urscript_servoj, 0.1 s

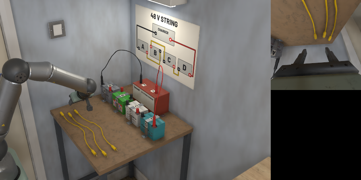R joints 28 20 32 110 41 60 67, 493 151 888, -2 71 -71, -100 -4 0, 66. Torso joints 333. Camera -4 -1161 1722, 48 73 -49, 83 -56 -1
servoj([0.4858, 0.3474, 0.5650, 1.9179, 0.7128, 1.0416, 1.1729])
rq_move(103)
set_torso([0.333])

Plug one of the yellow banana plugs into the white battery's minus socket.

servoj([0.4805, 0.3547, 0.5652, 1.9211, 0.7125, 1.0307, 1.1701])
